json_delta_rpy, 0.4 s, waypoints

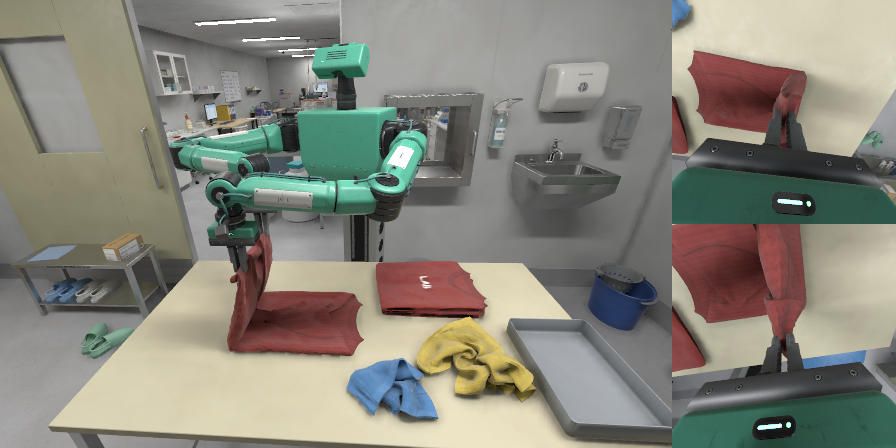R 481 -102 259, 0 0 -100, 38 -92 0, 8. L 671 -24 260, 0 0 -100, 38 -92 0, 9. Base. Camera 1149 507 679, -80 -42 -42, -45 89 -4

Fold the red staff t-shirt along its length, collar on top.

{"right": {"position": {"x": -15.5, "y": 43.7, "z": -39.1}, "rotation": {"roll": 0.1, "pitch": 0.0, "yaw": 0.0}, "grip": 0.06}, "left": {"position": {"x": -14.5, "y": 42.2, "z": -38.6}, "rotation": {"roll": 0.0, "pitch": 0.1, "yaw": 0.0}, "grip": 0.07}, "base": {"forward": -0.1, "left": 0.2, "turn_left": 0.0}}
